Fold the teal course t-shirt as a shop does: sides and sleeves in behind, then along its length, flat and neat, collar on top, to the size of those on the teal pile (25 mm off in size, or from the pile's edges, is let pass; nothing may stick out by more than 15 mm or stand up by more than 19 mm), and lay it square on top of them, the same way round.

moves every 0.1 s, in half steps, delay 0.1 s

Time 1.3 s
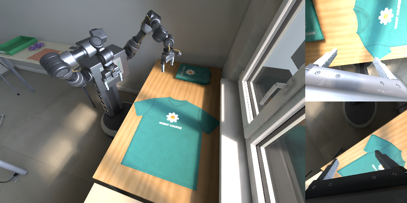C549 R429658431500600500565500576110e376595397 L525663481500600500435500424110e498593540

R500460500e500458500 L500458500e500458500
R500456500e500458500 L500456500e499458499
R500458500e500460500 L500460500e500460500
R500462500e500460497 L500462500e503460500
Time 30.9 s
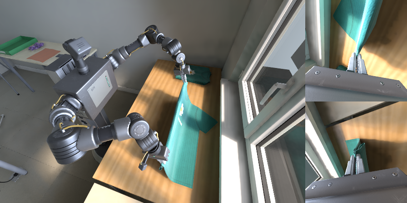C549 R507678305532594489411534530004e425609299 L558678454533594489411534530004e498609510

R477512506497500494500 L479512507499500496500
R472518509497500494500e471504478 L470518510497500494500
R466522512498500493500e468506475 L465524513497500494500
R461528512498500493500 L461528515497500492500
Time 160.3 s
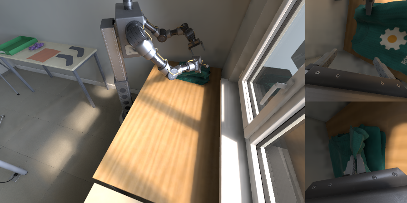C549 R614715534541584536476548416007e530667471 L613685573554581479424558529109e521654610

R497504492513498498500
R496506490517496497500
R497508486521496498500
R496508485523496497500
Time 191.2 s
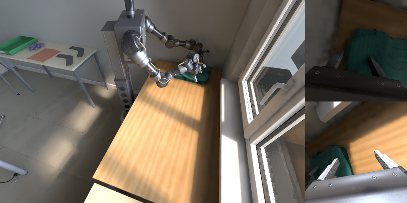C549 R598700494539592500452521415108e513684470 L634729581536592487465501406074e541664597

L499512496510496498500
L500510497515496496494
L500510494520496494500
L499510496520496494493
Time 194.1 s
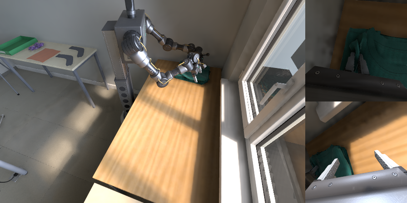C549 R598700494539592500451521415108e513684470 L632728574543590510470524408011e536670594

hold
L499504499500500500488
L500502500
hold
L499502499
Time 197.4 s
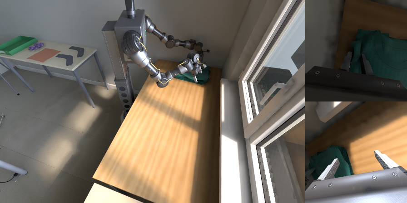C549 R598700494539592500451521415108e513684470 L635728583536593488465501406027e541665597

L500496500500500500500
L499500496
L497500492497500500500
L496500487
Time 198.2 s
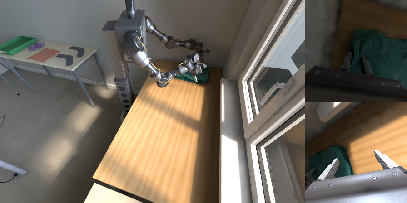C549 R598700494539592500451521415108e513684470 L634727580535593486465499406027e540666596

L497500489499502501500
L497500492499502501500
hold
hold
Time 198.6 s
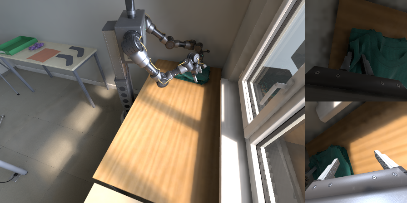C549 R598700494539592500451521415108e513684470 L633727578534593484464497407027e540666595

hold
L501494501500500500507
L501484501500500500517
L501472501503498497500
L499464501506498497518
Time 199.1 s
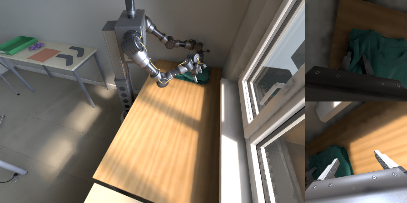C549 R598700494539592500451521415108e513684470 L633726578534593484464497407036e540666595

L499458501507498498500
L497456500507500498510
L494456500507500498500
L489460500506500500511
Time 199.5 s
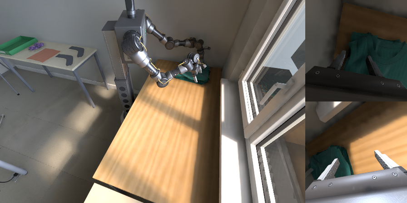C549 R598700494539592500451521415108e513684470 L633718579536593488465501406065e539667594

L483458503504498501500
L477458503503498503510
L469460503503500503500
L463462503504500504511
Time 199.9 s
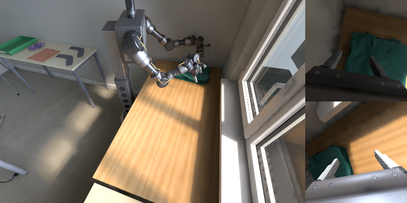C549 R598700494539592500451521415108e513684470 L630709579536593491466504406086e538669591

L459462505504500504500
L460464506504500504500
L472480503e484514471
Le484514485
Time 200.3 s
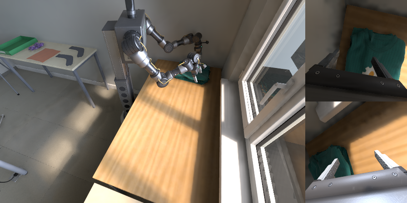C549 R598700494539592500451521415108e513684470 L622701580534594494466506406097e534672584

hold
L500502500e487510502
Le486512503
hold
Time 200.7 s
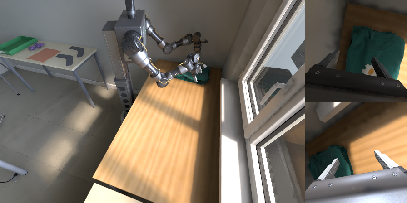C549 R598700494539592500451521415108e513684470 L621700580533594494465506406097e532674582

L500498500500498500500
Le494504506
hold
L497502500
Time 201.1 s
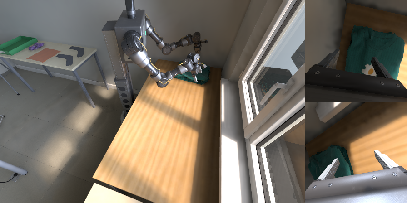C549 R598700494539592500451521415108e513684470 L621700580532594494466506406097e531675582

hold
Le507496507
L493494502501500501509
L475484503503500503500
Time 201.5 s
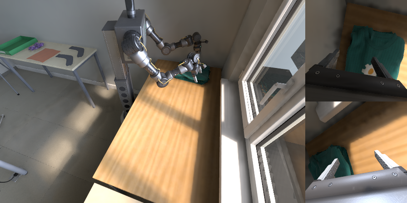C549 R598700494539592500451521415108e513684470 L621700580532594494466506406097e530676583

L466480503
L477486503e499502521
L490494502e509492517
L500500500e513488513
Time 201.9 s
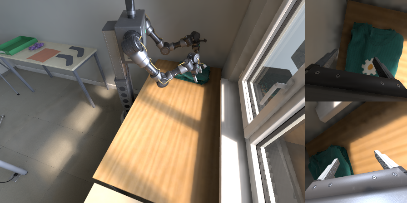C549 R598700494539592500451521415108e513684470 L616697581532595495466506406106e529677587

L501500499500500503504e511490508
L493496502e507496513
L484492502
L486492503
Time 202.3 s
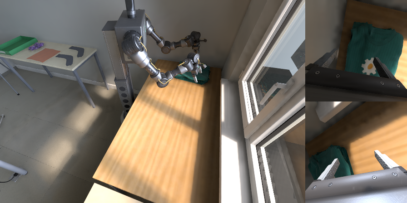C549 R598700494539592500451521415108e513684470 L616697581530595495466506406110e532675590

hold
L500500500501500501500
hold
hold
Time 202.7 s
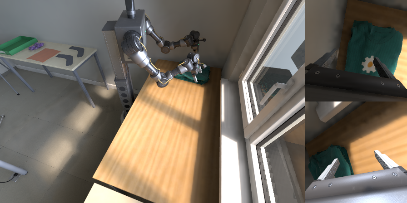C549 R598700494539592500451521415108e513684470 L614696581530595495466506406110e531676591

L513502496499500499491
L530506492497500497475
L551514485496500496500
L563520481494502494478
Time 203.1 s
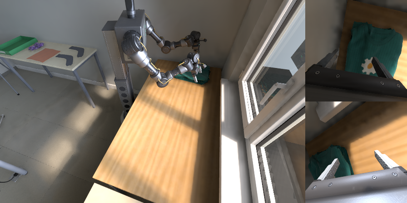C549 R598700495539592500451521415108e513684470 L616697580531595495466506406093e532674588

L563528478494502494500
L558530481496500493490
L552534484497500494500
L546538487497500494492
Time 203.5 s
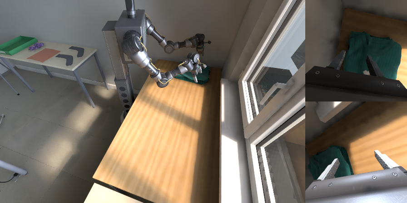C549 R598700494539592500451521415108e513684470 L629702577534594491465503406061e538668576

L539542488497500494500
L534544488497500494497
L525544491
L517546494
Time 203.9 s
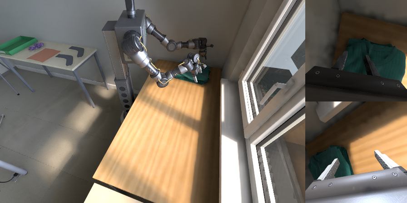C549 R598700494539592500451521415108e513684470 L637711574536592488465502406050e542662572

L510548498499500499500
L506550500
L501544501
L500536500
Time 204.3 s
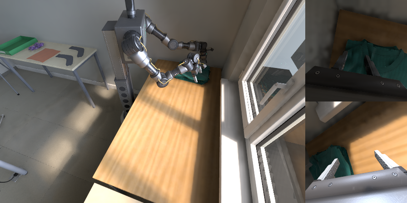C549 R598700494539592500451521415108e513684470 L640721573537592488465501406050e544659572

L500530500
L499528499
L500520500
L500512500
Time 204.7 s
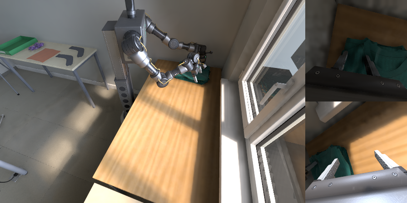C549 R598700494539592500451521415108e513684470 L640728573537592488465501406050e545658574

L499508499
hold
hold
L499498501
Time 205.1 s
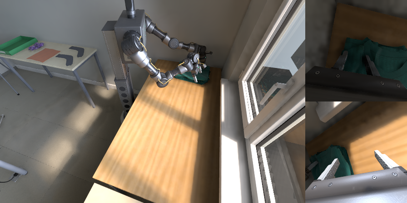C549 R598700494539592500451521415108e513684470 L640729573538592488465502406050e546658574

L497488500
L496476501
L492466503
L480466506
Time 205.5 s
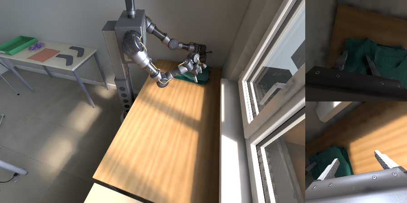C549 R598700494539592500451521415108e513684470 L640725573537592488465502406050e545659573

L469476509e470532485
L465492513
L466506512
L475522509
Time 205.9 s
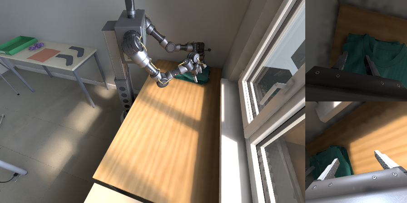C549 R598700494539592500451521415108e513684470 L634721575537592487465501406050e539665571

L486528506
L494532503
L499530501
L499522499
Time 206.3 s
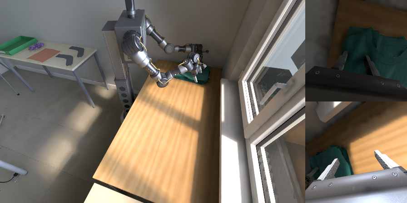C549 R598700494539592500451521415108e513684470 L631727576537592487465501406050e536669571

L500512500
hold
hold
hold
L500500500
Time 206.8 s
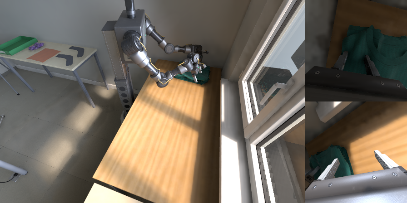C549 R598700494539592500451521415108e513684470 L631728576537592488465501406050e536669571

L499488499
L496476501
L492468503
L480468506
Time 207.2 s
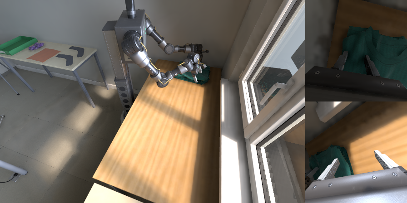C549 R598700494539592500451521415108e513684470 L631725577537592488465501406050e535669571

L470474510
L465492513
L466506512
L476522507
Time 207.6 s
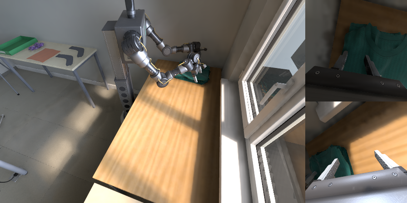C549 R598700494539592500451521415108e513684470 L625722579537592488465501406050e531674571

L487528504
L496530501
L497530500
L499522499
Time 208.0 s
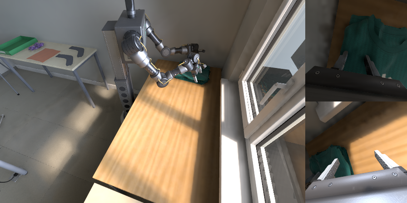C549 R598700494539592500451521415108e513684470 L622727579537592488465501406050e527676571

L499514499
hold
hold
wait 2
L499500501
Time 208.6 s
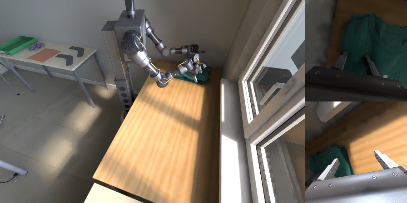C549 R598700494539592500451521415108e513684470 L622728579538592487465501406050e527676570

L500488500
L500472500
L500456500500500500512
L500448500
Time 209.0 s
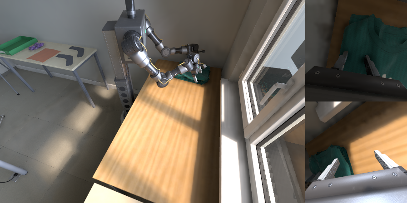C549 R598700494539592500451521415108e513684470 L622726579537592487465501406050e527677571

L499446501500500500523
L496448501
L494448500501500501513
L489450500
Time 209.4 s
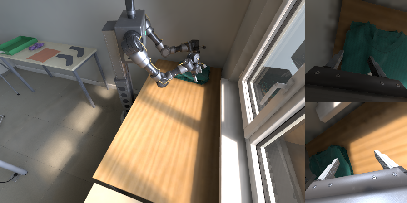C549 R598700494539592500451521415108e513684470 L622715579537592488465502406074e528677574

L484450499501500504516
L479454499500500506500
L479456499500500506509
L480468500501500504500
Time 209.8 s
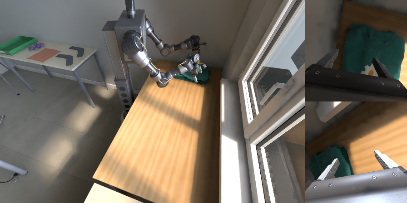C549 R598700494539592500451521415108e513684470 L619705579535593489465502406103e528677580

L486478500
L493490499500500503500
hold
L500500500
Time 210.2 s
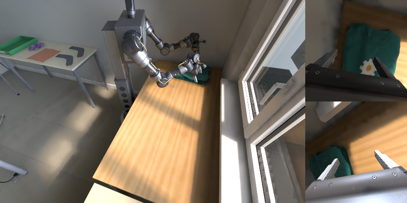C549 R598700494539592500451521415108e513684470 L616700579533594489465502406110e529677584

hold
hold
L507508501499502501496
L517516503497502503489
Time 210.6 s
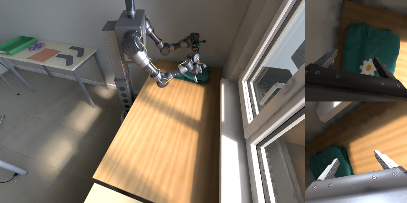C549 R598700494539592500451521415108e513684470 L616700579533594489465501406110e529677584

L528528502497500506500
L534536502497500506489
L534544502497500506500
L530548504496502504500e528468474
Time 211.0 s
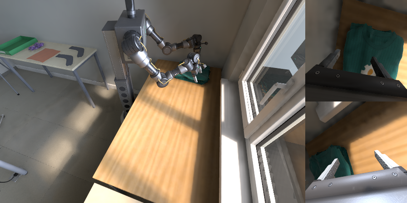C549 R598700494539592500451521415108e513684470 L622707580529595487465498406093e533674580

L523550505
L516550504499500501500
L510554504
L504554504500500500497
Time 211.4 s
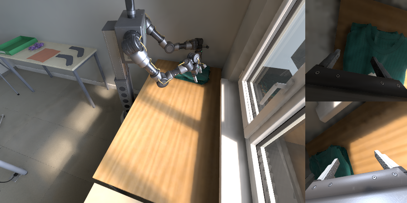C549 R598700494539592500451521415108e513684470 L626717581527595485464495407093e537668576

L501546504
L500534503
L499528501
L500526500
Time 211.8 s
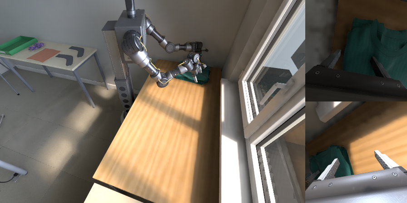C549 R598700494539592500451521415108e513684470 L627726581527595485464495407090e538668575

L500520500
L500510500500500500493
L497504497
L499502496503498500494
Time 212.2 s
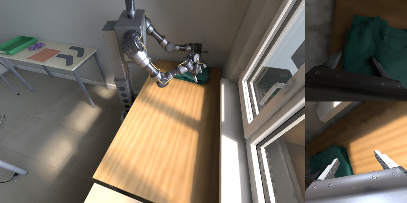C549 R598700494539592500451521415108e513684470 L626729581527595484464495407084e538668575

L497500494507498498500
L497498494511498497493
L497498492515498496500
L497498492515498496490
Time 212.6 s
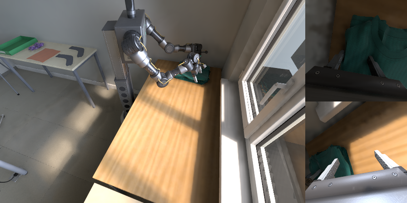C549 R598700494539592500451521415108e513684470 L626729580528595489465500406071e536669574

L497498489514498494500
L496500490511498494490
L496502487508498497500
L497502489508498497490
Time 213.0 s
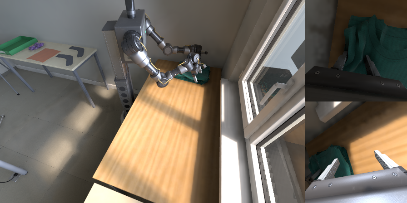C549 R598700494539592500451521415108e513684470 L625728578531595498466509406051e534671572

L496502487507500498500
L494502489507500498490
L496504487506500500500
L497504489506498497492
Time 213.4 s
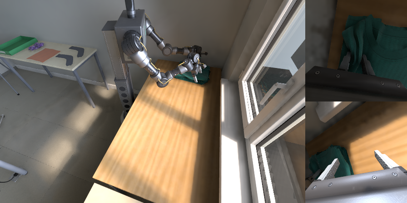C549 R598700494539592500451521415108e513684470 L624728575533595503467514407031e532672571

L496504487504498499500
L494504489503500500492
L496504487
L497502492500500500497
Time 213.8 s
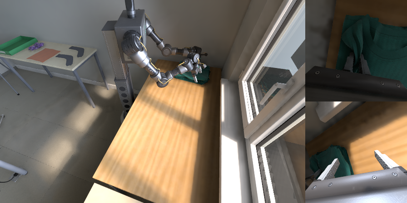C549 R598700494539592500451521415108e513684470 L624728573533594505468517407015e531673570

L498502493500500500492
L499502496
L499502499500500500506
hold
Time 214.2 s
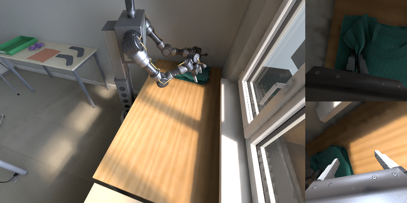C549 R598700494539592500451521415108e513684470 L624728572533594505468517407008e531673570

hold
hold
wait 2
L500500500499500501506
L500496503496502501517
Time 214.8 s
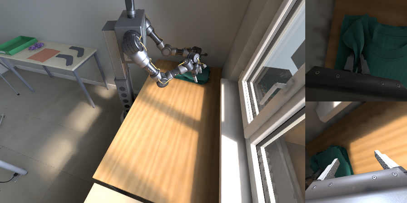C549 R598700494539592500451521415108e513684470 L623728572534594505468517407014e531673570

L501490504492502503500
L502484507490502504505
L503476506490502504500
L501474504487502504497
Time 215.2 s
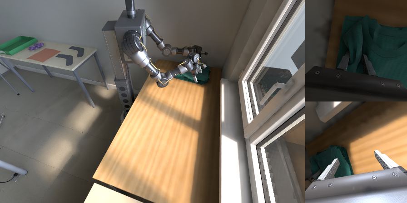C549 R598700494539592500451521415108e513684470 L624726573532595501467512406036e532672570

L501474504487502504500
L501480504487502504500
L503488508
L504496513496500501500
